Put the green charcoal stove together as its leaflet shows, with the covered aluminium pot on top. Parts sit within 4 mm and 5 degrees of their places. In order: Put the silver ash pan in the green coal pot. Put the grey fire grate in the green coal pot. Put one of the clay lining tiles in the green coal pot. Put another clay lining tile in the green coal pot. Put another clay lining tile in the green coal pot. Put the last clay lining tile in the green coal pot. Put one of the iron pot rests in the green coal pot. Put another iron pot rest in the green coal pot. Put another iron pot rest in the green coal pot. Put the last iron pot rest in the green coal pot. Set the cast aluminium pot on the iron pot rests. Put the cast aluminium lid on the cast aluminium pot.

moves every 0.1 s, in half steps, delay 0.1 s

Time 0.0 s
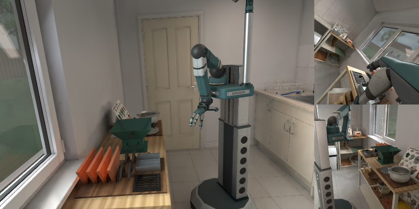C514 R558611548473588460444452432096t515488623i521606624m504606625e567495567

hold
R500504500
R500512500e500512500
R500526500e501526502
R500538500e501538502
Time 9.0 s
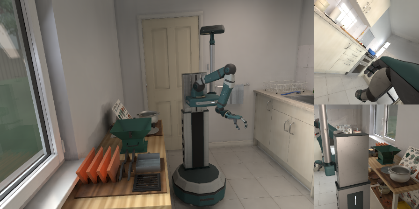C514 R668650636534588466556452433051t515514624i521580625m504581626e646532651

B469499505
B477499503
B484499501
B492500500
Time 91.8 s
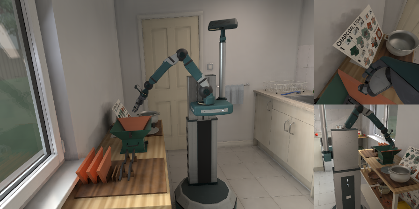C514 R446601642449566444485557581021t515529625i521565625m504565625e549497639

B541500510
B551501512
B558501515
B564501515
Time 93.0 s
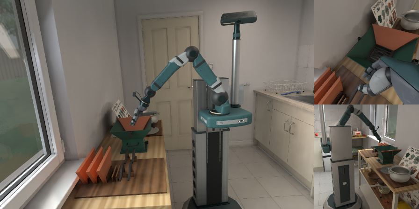C514 R454602554456566439476557579021t515529625i521565625m504565625e556497566

B538500509
B527500506
B516500504
B507500501
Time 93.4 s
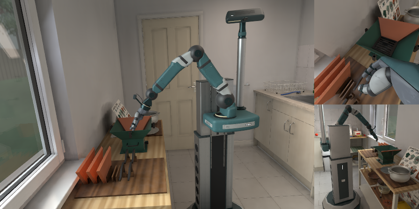C514 R457602534457566438474557578021t515529625i521565625m504565625e559497548

B504500492
B508500479
B513500465
R501500497 B518499453
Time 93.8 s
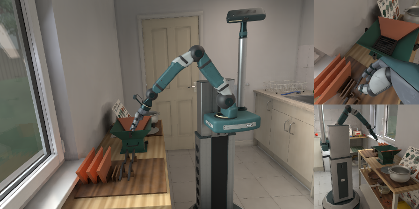C514 R456601536455566439477557579021t515529625i521565625m504565625e559497546

B522499442
R500500504 B526499433
B529498427
R500500500500502500500 B531498421
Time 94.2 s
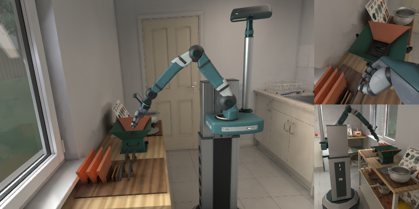C514 R455601549447566446488557581021t515529625i521565625m504565625e557497544

B531498420
B531498420
B530498423
B528498429
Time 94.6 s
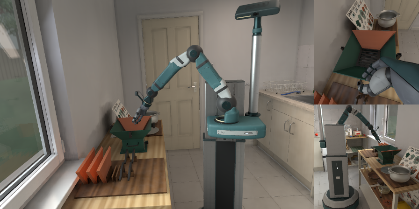C514 R456601573435566462510557581021t515529625i521565625m504565625e554497541

B525498436
B522499446
B517499458
R500498500 B512499469
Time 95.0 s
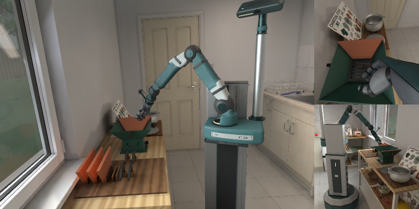C514 R460602587430566473523557579021t515529625i521565625m504565625e552497540

R500498500 B507500482
R500500500
R499500498500498500500
hold
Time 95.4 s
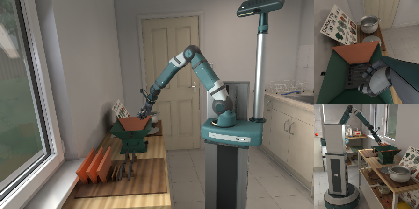C514 R462601592428565477528557577021t515529625i521565625m504565625e551497540

hold
R491500486504492498500t500499499i500501500m500501500
R481502473507480497500
R469500457513468494500t500499500
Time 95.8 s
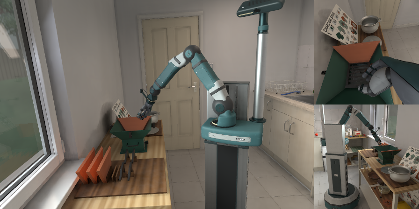C514 R462601590429566476526556579021t515529625i521565625m504565625e551497539

R460498446517458494500
R454498438519454493500
R453498436519454493500
R454498433520452495500
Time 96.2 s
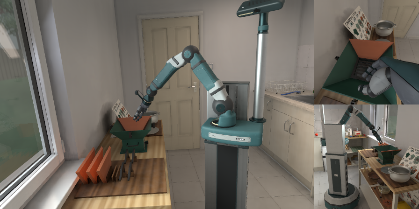C514 R454601578442573464501545589023t515528625i521566625m504566625e547498536

R453498431520452495500
R452498430520452495500
R450498430521452497500
R450498430521452497500
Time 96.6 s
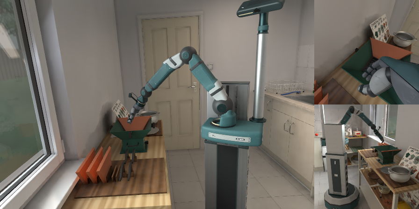C514 R446601566457580459475534591023t515528625i521566625m504566625e544499534

R452498430521454497500
R454498429522454499500
R454500429523452498500
R455502426523452498500
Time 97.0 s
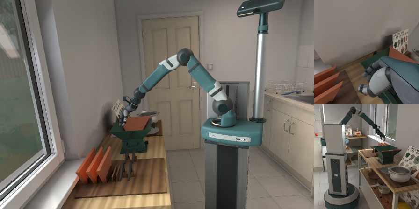C514 R437601552473587460446520581023t515528625i521566625m504566625e539502530

R457506425522454499500
R459514422522454501500
R462520423522454501500
R465528419522454501500
